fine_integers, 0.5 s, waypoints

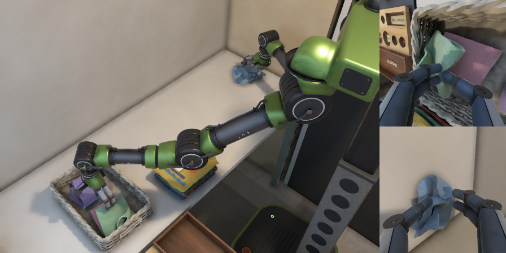R 586 -396 923, 64 -4 -77, 77 -6 64, 33, tips 0 -26 146, 12 24 147, -12 24 147. L 527 615 919, -52 3 -85, 85 -6 -52, 0, tips 0 7 141, 12 -9 145, -12 -9 145. Base. Camera -140 978 2050, 44 -54 -72, -77 -64 1
58591,-39602,92253,18775,17430,6376,3322,0,-2594,14597,1151,2432,14684,-1152,2445,14696,52699,61476,91945,-19678,-18397,5193,0,0,666,14133,1151,-941,14508,-1151,-904,14491,0,0,0

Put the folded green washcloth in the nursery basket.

58596,-39638,92206,18781,17431,6384,3340,0,-2509,14588,1151,2444,14679,-1152,2367,14685,54929,61300,91226,-20008,-18726,4701,0,0,-1490,12827,1152,1154,13410,-1151,1076,13452,1,-7,-5
